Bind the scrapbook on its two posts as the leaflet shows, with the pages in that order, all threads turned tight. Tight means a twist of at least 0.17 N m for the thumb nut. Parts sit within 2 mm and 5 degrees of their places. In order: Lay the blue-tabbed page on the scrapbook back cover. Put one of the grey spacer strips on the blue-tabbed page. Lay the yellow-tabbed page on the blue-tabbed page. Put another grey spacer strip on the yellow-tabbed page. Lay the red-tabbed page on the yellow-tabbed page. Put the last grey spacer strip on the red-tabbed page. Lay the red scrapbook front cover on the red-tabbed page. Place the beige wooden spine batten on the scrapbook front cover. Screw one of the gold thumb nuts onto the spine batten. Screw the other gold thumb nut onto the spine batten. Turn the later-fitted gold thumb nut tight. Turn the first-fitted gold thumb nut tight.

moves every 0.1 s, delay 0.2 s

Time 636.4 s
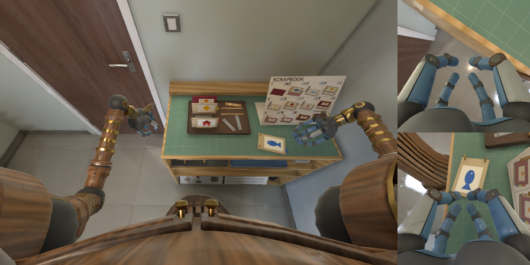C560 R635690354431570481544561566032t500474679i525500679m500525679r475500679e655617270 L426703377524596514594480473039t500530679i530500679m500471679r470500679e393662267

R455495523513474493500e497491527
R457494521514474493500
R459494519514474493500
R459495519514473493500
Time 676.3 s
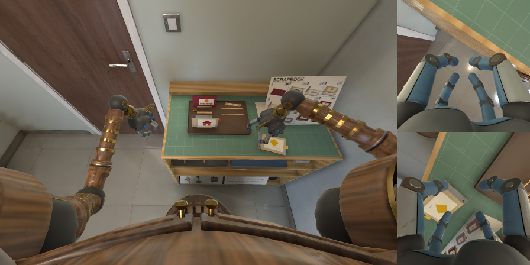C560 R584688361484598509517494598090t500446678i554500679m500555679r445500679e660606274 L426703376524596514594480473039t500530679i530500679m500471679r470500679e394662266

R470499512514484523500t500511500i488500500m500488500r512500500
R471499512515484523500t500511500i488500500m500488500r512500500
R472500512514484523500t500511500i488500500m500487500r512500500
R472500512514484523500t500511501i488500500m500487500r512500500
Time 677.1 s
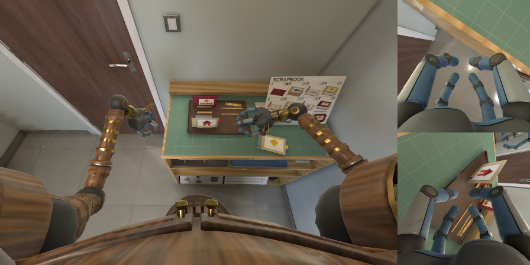C560 R557686373420558516485455588042t500469678i530500678m500530678r469500678e645634263 L426703377524596514594480473039t500530679i530500679m500471679r470500679e394662267

R466501514513485521500t500501501i501500502m500501502r500500502
R467500513511487518500t500509496i488500494m500487494r512500494e465520536
R471500511509490514500t500501500i499500500m500499500r502500500e472512533
R483499506505495508500t500504499i494500498m500494498r506500498e484506520
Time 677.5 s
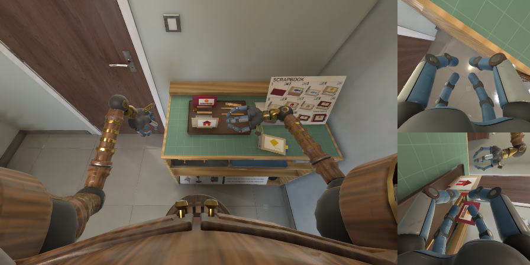C560 R542686379404528504485435575031t500475678i525500677m500525678r475500677e628647275 L426703377524596514594480474039t500530679i530500679m500471679r470500679e394662266

Rt500496502i506500503m500506503r495500503
hold
hold
R491507499
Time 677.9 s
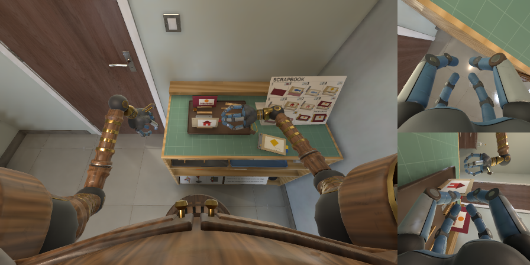C560 R538685380402521501486431571031t500474678i525500678m500525678r475500678e625648279 L426703376524596514594480473039t500530679i530500679m500471679r470500679e394662266

R482515499501499500500
R479516499
R482513499
R485510498
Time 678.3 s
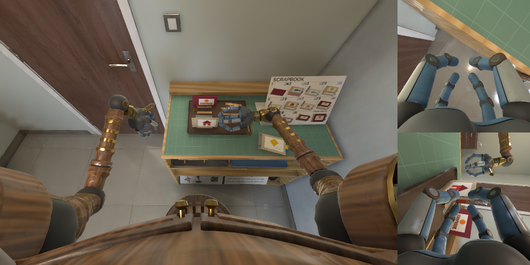C560 R532690380402520500485431571034t500473679i527500678m500526679r474500678e621651281 L426703376524596514594480474039t500530679i530500679m500471679r470500679e394662266

R489508498
R495504499
hold
hold
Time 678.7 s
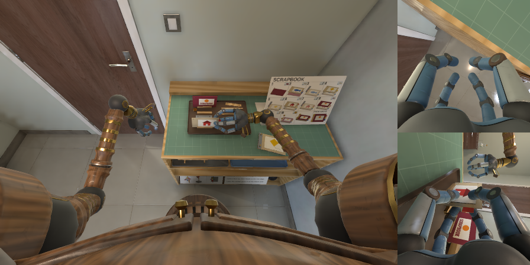C560 R527694380402520500485431570034t500473679i527500678m500526679r474500678e617653281 L426703376524596514594480473039t500530679i530500679m500471679r470500679e394662266

R500499499
Rt500502500i498500500m500498500r502500500
Rt500505500i496500500m500495500r504500500
Ri496500500r504500500
Rt500505500i496500500m500495500r505500500
Rt500505500i496500500m500495500r505500500
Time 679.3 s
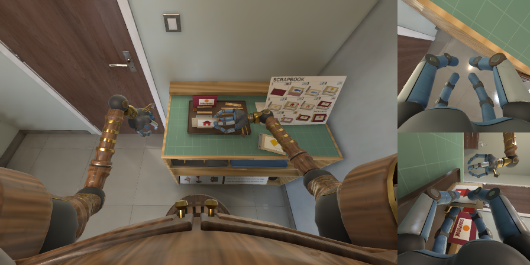C560 R527694380402521500485431571026t500477679i524500679m500523679r477500679e617653281 L426703376524596514594480473039t500530679i530500679m500471679r470500679e394662266

Rt500505500i495500500m500495500r505500500
Rt500505500i495500500m500495500r505500500
Rt500505500i495500500m500494500r505500500
Rt500505500i495500500m500494500r505500500
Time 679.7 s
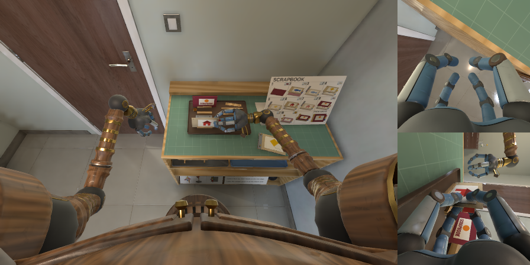C560 R527694380402521500485431571015t500483679i519500679m500517679r482500679e617653281 L426703376524596514594480473039t500530679i530500679m500471679r470500679e394662266

Rt500505500i495500500m500494500r501500500
Rt500501500i499500500m500498499r502500499
Rt500509494i487500492m500485491r515500491
Rt500518487i474500482m501472480r528500481
Rt500524483i467501475m501465473r535499475
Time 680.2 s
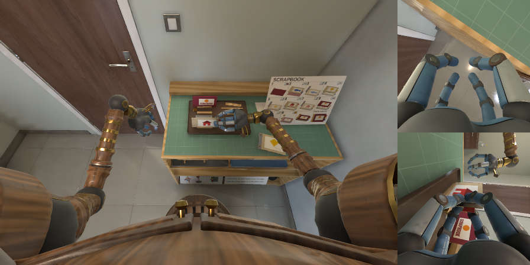C560 R527694380402521500485431571008t500487680i515500680m499514680r484500680e617653281 L426703376524596514594480473039t500530679i530500679m500471679r470500679e394662266

Ri470502477r532498476
Rr531498478
Ri471502479
Rr531497478
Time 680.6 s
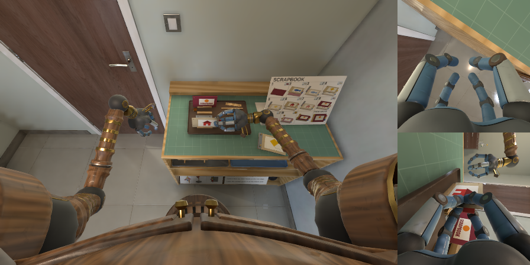C560 R527694380402521500485431571003t500489678i511499677m499511678r488501677e617653281 L426703376524596514594480473039t500530679i530500679m500471679r470500679e394662266

R500498499
R500493499e504496503
R500488499e506495502
R500482499e506495501
R499478498500500500500e507495500
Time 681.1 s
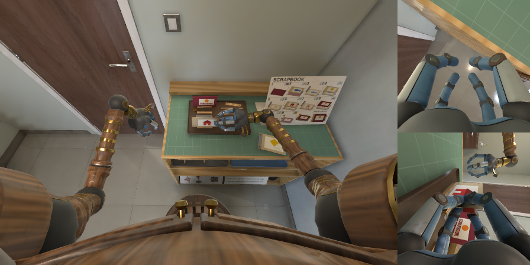C560 R527691380402521500486431571003t500489678i511499677m499511678r488501677e619652281 L426703376524596514594480473039t500530679i530500679m500471679r470500679e394662266

R500478499i471503479m502467475r531496478
R500480499
R500487499
hold
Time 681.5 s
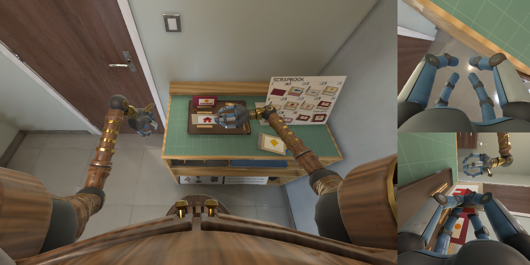C560 R527683380402521501485431571003t500489678i511499677m499511678r488501677e622650280 L426703376524596514594480473039t500530679i530500679m500471679r470500679e394662266

Ri472504479r531495477
hold
R502499498499500500500
R516500494495501500500
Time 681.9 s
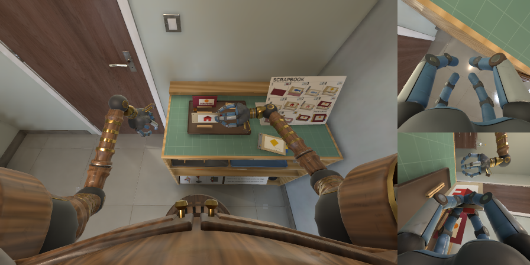C560 R527682380402521500486431571003t500489678i512499677m499511678r488501677e622650280 L426703376524596514594480473039t500530679i530500679m500471679r470500679e394662266

R532500489490503500500e514495487
R546500485485505500500e521491482
R554500483480506500500i472505479r530494477e523487480
R557499482477507500500e524485481
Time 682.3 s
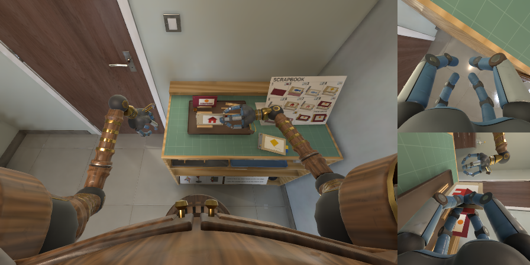C560 R540682376402521502489442581003t500489678i512499677m499511678r488501677e628648274 L426703376525596514594480473039t500530679i530500679m500471679r470500679e394662266

R557499482475507499500e524483482
R556499482474507499500e524481485
R555499483473507500500t499523484i472506480m503466474r530493478e524479488
R554499483473507500500e523478490
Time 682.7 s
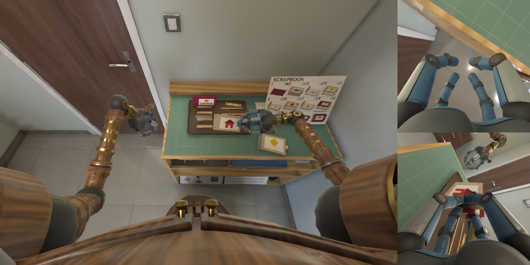C560 R564682369403524505499475597003t500489678i512499677m499511678r488501677e638641264 L426703377524596514594480473039t500530679i530500679m500471679r470500679e394662266

R553499483473507499500e522477492
R553500483473507499500e520476494
R553501482473507499500e519476496
R554502483474508499500e517476499
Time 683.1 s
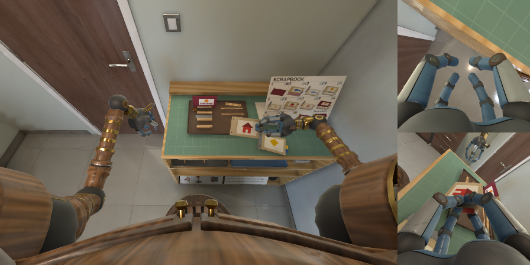C560 R588682362404527506511517598003t500489678i512499677m499511678r488501677e648631259 L426703377524596514594480473039t500530679i530500679m500471679r470500679e394662267

R554503483474508499500e515477502
R554505482475507500500e513478507
R554507483476506500500e510481511
R550508484479505499500t499523484i472507480r530492478e507485515
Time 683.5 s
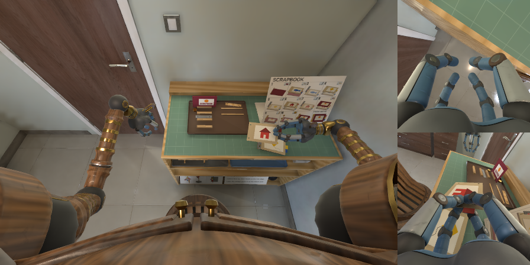C560 R613685355405530507523553582003t500489678i512499677m499511678r488501677e655621258 L426703377524596514594480473039t500530679i530500679m500471679r470500679e394662267

R543510486483504499500e503489516
R533510489488503499500e501493518
R523508492492502499500
R510504496496501499500
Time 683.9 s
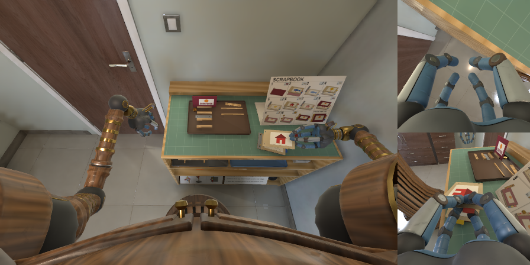C560 R633689349406532506529572563003t500489678i512499677m499511678r488501677e657616263 L426703377524596514594480473039t500530679i530500679m500471679r470500679e393662267

R501501498
Rt499523484r530491479
hold
hold
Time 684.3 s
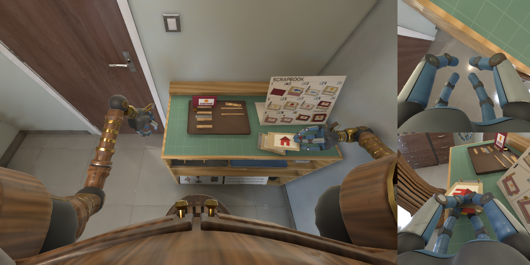C560 R636690348406533505530574560003t500489678i512499677m499511678r488501677e657616265 L426703377524596514594480473039t500530679i530500679m500471679r470500679e393662267

R489500502
R479501505501499501500
R474502505t499523484i473508480m504466474r530490478
R477501505
R486501503501500500500
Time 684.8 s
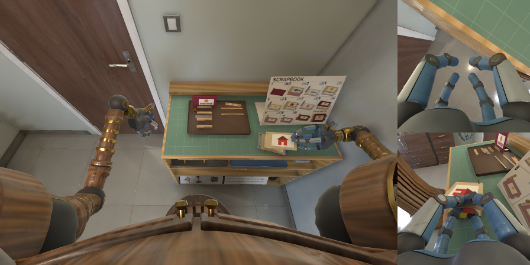C560 R630691350406532505529574560003t500489678i512499677m499511678r488501677e656618264 L426703377524596514594480473039t500530679i530500679m500471679r470500679e393662267

R495502500t499523483
R499503499t499523483
R499503499t499523483i473509480
R499503499t499523483m504466473r530489478
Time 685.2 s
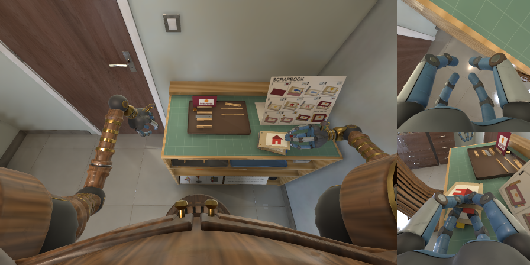C560 R625692351406532505528574561003t500489677i512499677m499511678r488501677e655619263 L426703377524596514594480473039t500530679i530500679m500471679r470500679e393662267

R499503499t499523484e500499507
R499503499t499523484
R499503499t499523484
R498504499t499523484i473509481
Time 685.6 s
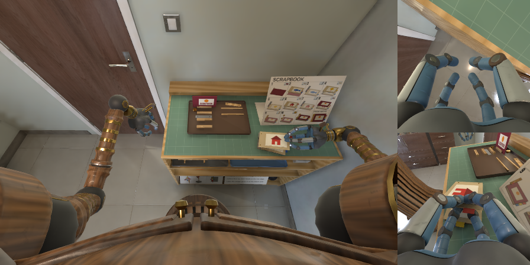C560 R625694351405532505528574561003t500489677i512500677m499511678r488501677e655619265 L426703377524596514594480473039t500530679i530500679m500471679r470500679e393662267

R499504499t499523484
Rt499523484m505466473
Rt499523484
Rt499523484r530488478
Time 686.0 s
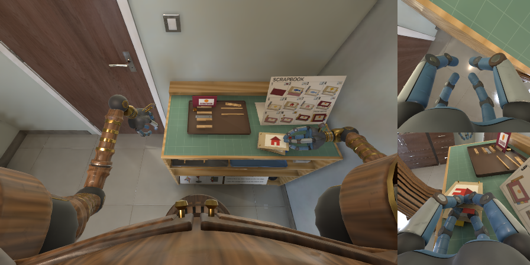C560 R625696351405532505528574561003t500489677i512500677m499511678r488501677e654620266 L426703377524596514594480473039t500530679i530500679m500471679r470500679e393662267

Rt498523484
Rt499518488i479507486m503473481r524496484
Rt500506497i493503496m501490495r508497496
R499500499t500499500i501500500m500501500r499500500
Rt500499500i501500500
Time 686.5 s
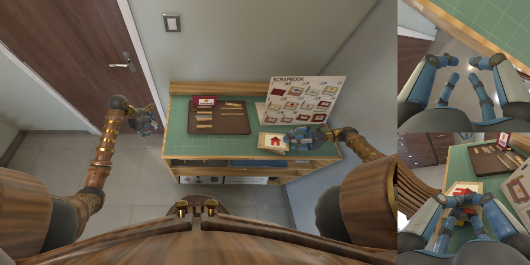C560 R625696351405532505528574561004t500489678i512499677m499512678r487501678e654620266 L426703377524596514594480473039t500530679i530500679m500471679r470500679e393662267

Rt500499499i502501499m501501499r499499499
Rt500498499m501501499r499499499
Rt500494499i506501500m501507499r495499499
Rt500491501i510501502m501510500r491498501
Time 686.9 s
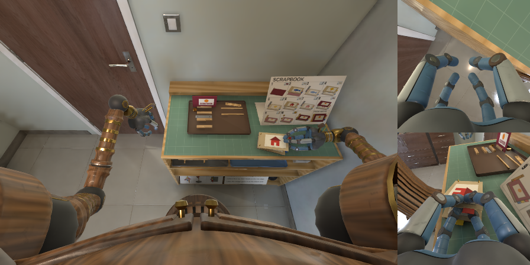C560 R625696351405532505528574561009t500486677i514499677m499514678r485502678e654620266 L426703377524596514594480473039t500530679i530500679m500471679r470500679e393662267

hold
Ri504500501m501504501r496499501
Ri500500501
hold
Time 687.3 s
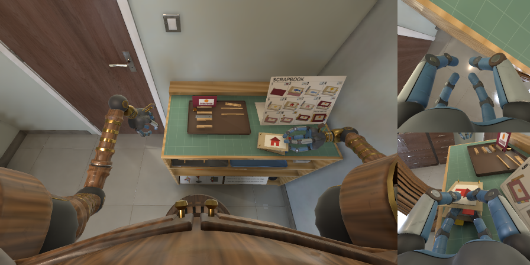C560 R625696351405532505528574561027t500477678i523500679m500523679r477500678e654620266 L426703377524596514594480473039t500530679i530500679m500471679r470500679e393662267

hold
R499499499
R499500499500500499500
R501501498498500494500
R504502498497500489500
R505503497497500487500
R506503497496500487500
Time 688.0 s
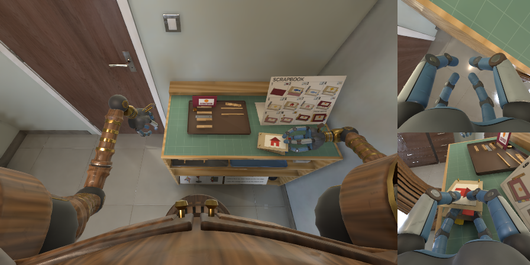C560 R626697351408538504533573560027t500477678i522500679m500523679r477500678e656618264 L426703377524596514594480473039t500530679i530500679m500471679r470500679e393662266

R511502496496500488500
R515501495497500490500e508484500
R518500494498500493500e506486501
R519497493499500494500e506488500
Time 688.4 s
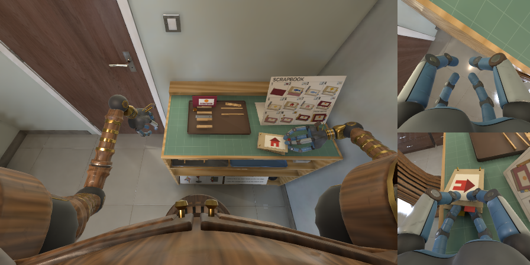C560 R631700350416554501546569556027t500477678i522500679m500523679r477500678e660611262 L426703377524596514594480473039t500530679i530500679m500471679r470500679e393662267

R514488494499500493500e509483497
R510478496498500492500
R507472497498500492500
R505472497498500493500
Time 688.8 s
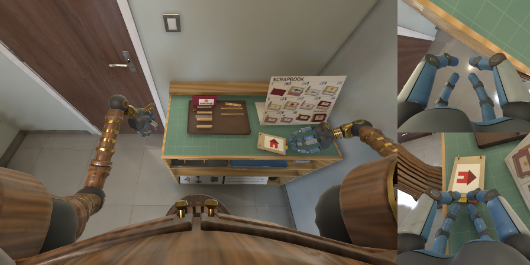C560 R638697347422563500553565554027t500477678i522500679m500523679r477500678e664602259 L426703377524596514594480473039t500530679i530500679m500471679r470500679e393662266

R502482498499500496500
R500493499
hold
hold
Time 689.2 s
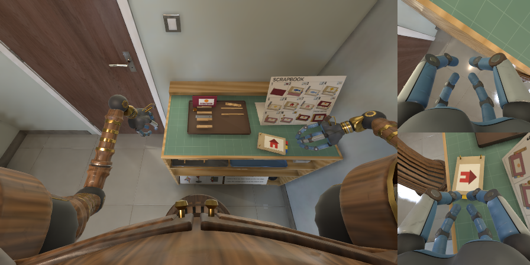C560 R640688347428569499558562553027t500477678i522500679m500523679r477500678e667596256 L426703377524596514594480473039t500530679i530500679m500471679r470500679e393662267

R484499506502494499500t500497500i504500499m500503500r497500500e499499512
R467499513505488498500t500491500i509500499m500509500r491500500e498499521
R455499518507483498500t500486500i515500500m500514500r486500500e496501527
R449498521509479498500t500484501i518500501m500517501r483500501e494502534
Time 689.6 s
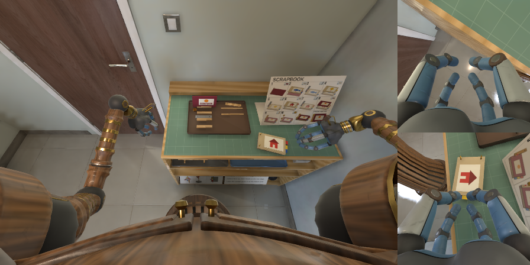C560 R636689349428570496555560558030t500475678i524500678m500524678r476500678e666595260 L426703377524596514594480473039t500530679i530500679m500471679r470500679e393662267

R447497522511476497500t500483501i519500501m500518501r482500501e493500539
R448497522511474497500t500483500i518500500m500518500r482500500e490499542
R449496521511474497500t500483500i518500500m500518500r481500500e488498544
R449496521512474497500t500485500i516500500m500516500r484500500e486498545
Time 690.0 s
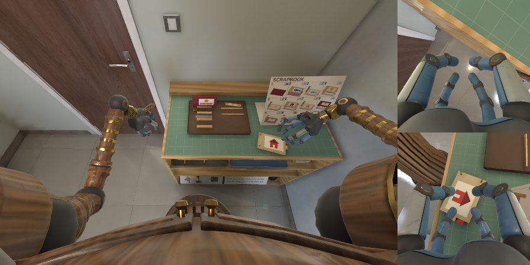C560 R615688358435574483534549580070t500455679i545500679m500544679r456500679e663595276 L426703377524596514594480474039t500530679i530500679m500471679r470500679e393662266

R450497520512474497500t500491500i510500500e484497544
R451497519512473497500e482496544
R453497519512473497500e479495545
R453497518512473497500e477495544
